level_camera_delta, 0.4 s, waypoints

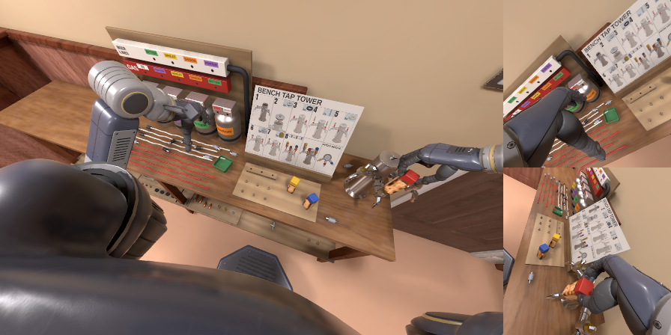R 460 424 238, 0 100 0, -63 1 77, 26, tips 15 26 125, 24 66 126, 6 67 125, -10 40 60, -21 40 54. L -161 375 358, 0 100 0, -34 0 -94, 96, tips 15 12 123, 21 -106 124, 4 -106 125, -13 -107 122, -28 -104 102. Base. Camera 1506, 0 85 53, 100 0 0

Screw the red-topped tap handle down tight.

R499500500500589500486t504535486i497481494m499482493r500501497l500500498 L500500500500500500500 B500499500
